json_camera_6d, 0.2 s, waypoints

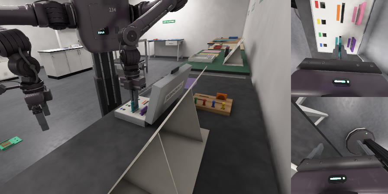R -389 87 562, 5 91 42, -49 -34 80, 110. L -52 21 680, 5 91 42, 84 19 -51, 6. Base. Camera 388, -5 -91 -42
{"right": {"position": [-0.389, 0.087, 0.562], "rotation": [-0.868, 0.247, -0.431, -0.494, -0.339, 0.801], "gripper": 0.110}, "left": {"position": [-0.052, 0.021, 0.680], "rotation": [0.538, -0.380, 0.753, 0.842, 0.188, -0.506], "gripper": 0.006}, "base": [0.000, 0.000, 0.000]}

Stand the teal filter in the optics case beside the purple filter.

{"right": {"position": [-0.389, 0.087, 0.562], "rotation": [-0.869, 0.243, -0.431, -0.492, -0.338, 0.802], "gripper": 0.110}, "left": {"position": [-0.052, 0.023, 0.682], "rotation": [0.542, -0.379, 0.750, 0.839, 0.182, -0.514], "gripper": 0.000}, "base": [0.000, 0.000, 0.000]}
